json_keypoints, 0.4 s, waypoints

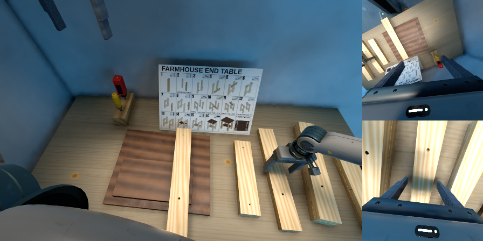R 545 -286 45, 0 -1 -100, -26 97 -1, 100. L 469 399 590, 0 0 -100, 0 100 0, 128. Base. Head 19 53. Camera 126 25 802, 57 19 -80, 32 -95 0
{"right": {"points": [545.4, -285.5, 165.4, 560.8, -344.3, 45.8, 529.8, -228.2, 45.1]}, "left": {"points": [468.9, 399.6, 709.5, 468.9, 473.3, 589.3, 469.1, 325.3, 589.7]}, "base": [0.0, 0.0, 0.000], "head": [0.328, 0.923]}

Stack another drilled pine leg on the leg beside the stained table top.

{"right": {"points": [544.8, -285.1, 138.1, 560.7, -343.9, 18.5, 529.6, -227.9, 17.6]}, "left": {"points": [468.8, 399.7, 709.5, 468.8, 473.4, 589.3, 468.9, 325.4, 589.8]}, "base": [0.1, 0.1, 0.000]}
